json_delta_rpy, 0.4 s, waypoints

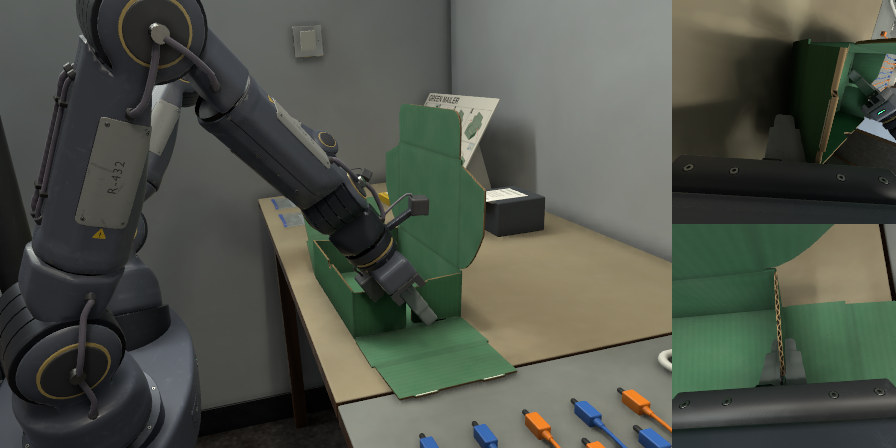R 514 -131 819, 55 0 -84, -1 -100 0, 3. L 486 178 848, 0 -75 -66, 0 -66 75, 0. Base. Camera 233 -767 1173, 23 93 -29, 96 -27 -8

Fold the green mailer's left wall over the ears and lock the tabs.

{"right": {"position": {"x": 1.3, "y": 0.1, "z": -4.8}, "rotation": {"roll": 0.0, "pitch": -0.8, "yaw": -0.1}, "grip": 0.00}, "left": {"position": {"x": -0.6, "y": -26.9, "z": 14.3}, "rotation": {"roll": -1.5, "pitch": 0.2, "yaw": 0.0}}, "base": {"forward": 0.0, "left": -0.1, "turn_left": 0.0}}
